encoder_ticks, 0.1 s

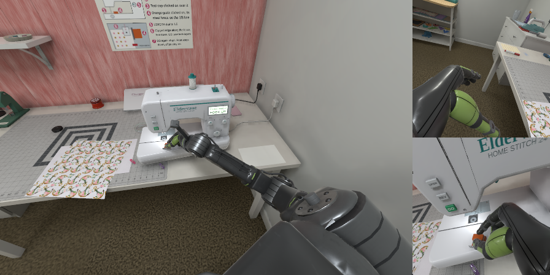R joints 23 32 -25 107 11 -61 99, 591 -204 117, 54 56 -62, 70 -71 -3, 2, tips 15 35 124, 16 58 125, 6 45 63, -10 43 56, -22 42 51. L joints 7 13 8 129 -14 -82 88, 493 362 164, 77 -14 -62, -19 -98 -1, 96, tips 15 12 123, 21 -106 124, 4 -106 125, -13 -107 122, -28 -104 102. Torso joints 370. Base. Head -35 42. Camera 90 -49 596, 61 -43 -67, -58 -82 0
2311,2417,1766,3271,2171,1354,3176,2,15,35,124,16,58,125,6,45,63,-10,43,56,-22,42,51,2126,2192,2143,3513,1887,1115,3051,96,15,12,123,21,-106,124,4,-106,125,-13,-107,122,-28,-104,102,370,0,0,2048,1646,2522

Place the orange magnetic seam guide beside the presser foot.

2307,2354,1758,3287,2033,1259,3251,0,17,54,117,19,39,117,6,45,63,-10,43,56,-22,42,51,2126,2192,2144,3513,1887,1115,3051,96,15,12,123,21,-106,124,4,-106,125,-13,-107,122,-28,-104,102,370,0,0,2048,1646,2522
